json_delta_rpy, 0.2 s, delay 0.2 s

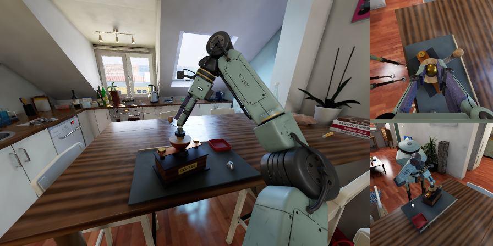R 656 127 225, -10 47 -88, 98 21 0, 25. Base. Head 13 19. Camera 248 20 352, 92 21 -33, 22 -97 0

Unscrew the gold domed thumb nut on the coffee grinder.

{"arm": {"position": {"x": -0.2, "y": 0.4, "z": 0.1}, "rotation": {"roll": 0.0, "pitch": 0.0, "yaw": -19.9}, "grip": 0.30}}
